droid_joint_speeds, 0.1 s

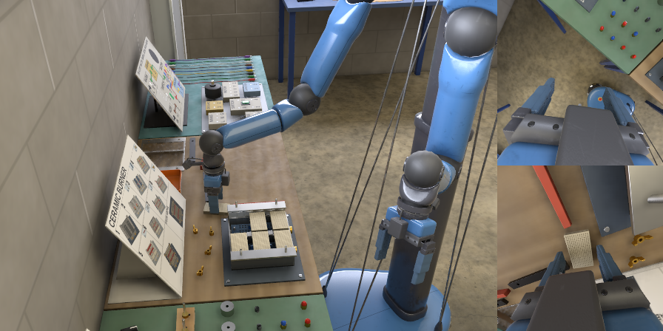R joints -2 22 62 0 -84 -148, 561 -198 853, 0 0 -100, 49 87 0, 62. L joints 37 -7 134 0 -110 -27, 349 416 1051, 23 18 -96, 18 -97 -14, 94. Torso joints 804. Base. Camera 932 1017 1841, -31 -77 -56, -92 39 -2

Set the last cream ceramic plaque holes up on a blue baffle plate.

[-0.01, 0.03, -0.14, 0.00, 0.11, 0.01, 0.34, 0.01, 0.00, 0.00, 0.00, 0.00, 0.00, 0.00, 0.000, 0.000, 0.000, 0.00]
